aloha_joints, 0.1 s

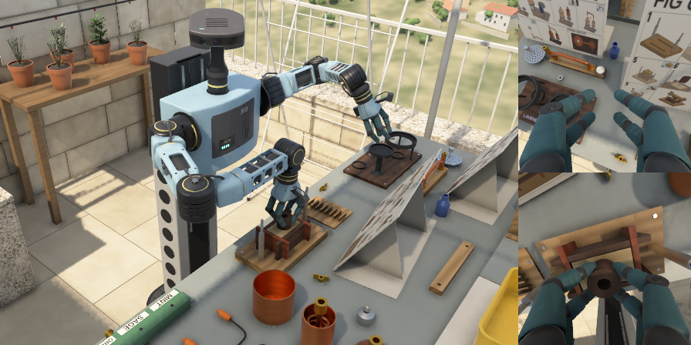R joints 86 33 -86 119 -92 94 11, 368 -62 113, 0 0 -100, -26 -97 0, 19, tips 19 -18 130, 19 18 130, -19 16 130, -19 -17 130. L joints 118 92 -98 132 -107 90 -35, 437 385 240, 51 21 -83, 31 -95 -5, 24, tips 18 20 131, 19 -20 131, -19 -21 131, -19 21 131. Torso joints 603. Base. Camera 1037 -1055 1008, -52 67 -53, 78 62 3
[2.063, 1.612, -1.710, 2.309, -1.867, 1.563, -0.616, 0.22, 0.018, 0.020, 0.131, 0.019, -0.020, 0.131, -0.019, -0.021, 0.131, -0.019, 0.021, 0.131, 1.500, 0.581, -1.494, 2.076, -1.606, 1.634, 0.184, 0.17, 0.019, -0.018, 0.130, 0.019, 0.018, 0.130, -0.019, 0.016, 0.130, -0.019, -0.017, 0.130, 0.603, 0.000, 0.000, 0.000]

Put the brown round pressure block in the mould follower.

[2.063, 1.611, -1.710, 2.308, -1.866, 1.563, -0.616, 0.41, 0.018, 0.032, 0.131, 0.019, -0.032, 0.131, -0.019, -0.032, 0.131, -0.019, 0.032, 0.131, 1.499, 0.581, -1.495, 2.075, -1.607, 1.634, 0.184, 0.05, 0.019, -0.016, 0.129, 0.019, 0.013, 0.128, -0.018, 0.012, 0.128, -0.018, -0.012, 0.128, 0.603, 0.000, 0.000, 0.000]
